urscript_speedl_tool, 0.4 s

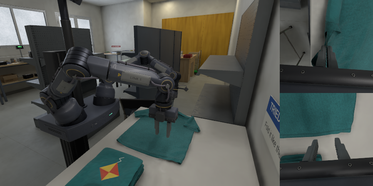R 87 380 553, 0 100 -1, 89 0 -47, 39. L 204 455 953, -13 96 -26, -44 -29 -85, 2. Base. Camera 1302, -1 33 94, 100 3 0

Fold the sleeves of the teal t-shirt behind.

speedl(in_tool([0.000, 0.000, 0.000, 0.00, 0.00, 0.00]), a=5) # right
rq_move(165) # right
speedl(in_tool([0.000, -0.043, 0.016, -0.22, 0.00, -0.01]), a=5) # left
rq_move(255) # left
set_base([0.000, 0.000, 0.000])
